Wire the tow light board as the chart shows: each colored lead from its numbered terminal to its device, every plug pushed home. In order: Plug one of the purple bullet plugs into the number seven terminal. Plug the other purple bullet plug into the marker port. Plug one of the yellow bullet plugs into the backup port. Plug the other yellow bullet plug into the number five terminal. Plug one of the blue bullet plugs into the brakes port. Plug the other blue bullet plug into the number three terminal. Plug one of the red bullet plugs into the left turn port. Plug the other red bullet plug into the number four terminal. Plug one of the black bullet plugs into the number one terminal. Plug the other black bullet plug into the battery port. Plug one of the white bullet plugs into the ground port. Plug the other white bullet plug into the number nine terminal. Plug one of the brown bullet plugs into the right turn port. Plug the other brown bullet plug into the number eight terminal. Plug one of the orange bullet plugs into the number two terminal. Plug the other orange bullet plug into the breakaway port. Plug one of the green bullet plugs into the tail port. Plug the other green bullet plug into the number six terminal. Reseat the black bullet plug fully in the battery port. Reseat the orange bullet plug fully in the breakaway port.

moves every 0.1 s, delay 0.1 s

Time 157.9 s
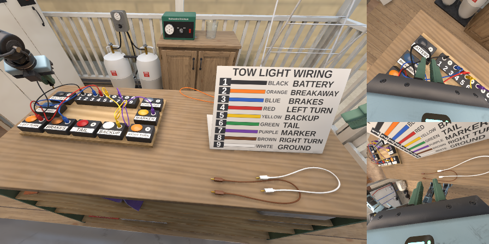C547 R591559305444582514583556498026e645537228 L361584383474582551592505539012e375531277 E505547

L492538531515499502500
L497532515508500501500
L499520504
hold
hold
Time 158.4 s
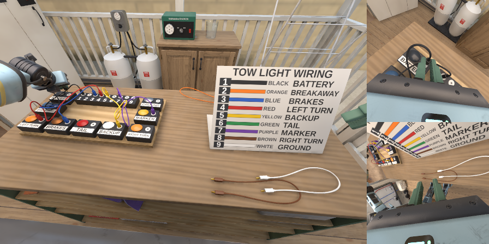C547 R591559305444582514583556498026e645537228 L358598394471570565592500540012e380541284 E505547

L500501500
L499502500
L499506500
L498511500
L498511500
L499507500
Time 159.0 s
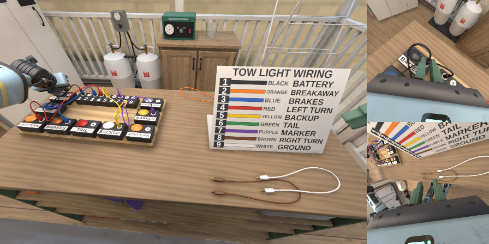C547 R591559305444582514582556498026e645537228 L357601394472571565592500540012e380543284 E505547

L500505500
L500505500
L500504500
L500505500
hold
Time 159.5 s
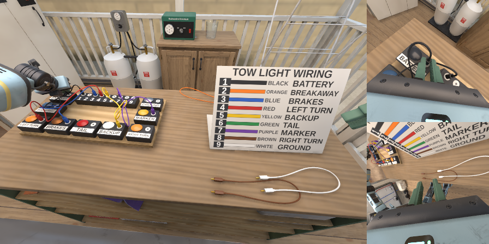C547 R591559305444582514582557498026e645537228 L357603394472570565592500540012e380544284 E505547

hold
hold
hold
L499505500
L499508500
L499511500
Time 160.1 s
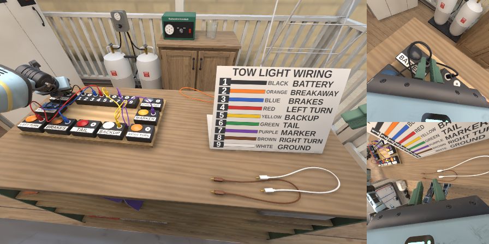C547 R591559305444582514582557498026e645537228 L357604394472570565592500540012e380544285 E505547

L500513501
L499515501
L499517501
L500517500
hold
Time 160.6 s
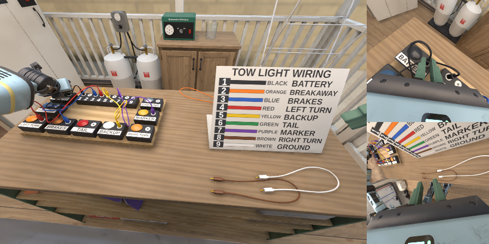C547 R591559305444582514582557498026e645537229 L357606395471569566592500540012e381546286 E505547

hold
L499508500
L500502500
L500501500
hold
